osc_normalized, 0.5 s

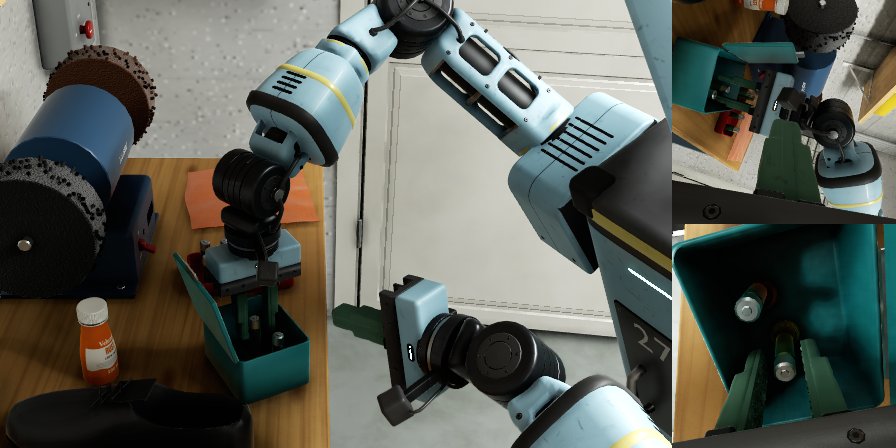R 489 -383 51, 0 0 -100, 100 3 0, 27. L 475 -163 201, 33 -92 -21, 7 -20 98, 0. Camera 854 516 758, -41 -76 -50, -89 46 2

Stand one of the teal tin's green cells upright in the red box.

[0.000, 0.000, 0.000, 0.000, 0.000, 0.000, 1.00, 0.000, 0.000, 0.000, 0.000, 0.000, 0.000, 0.99]
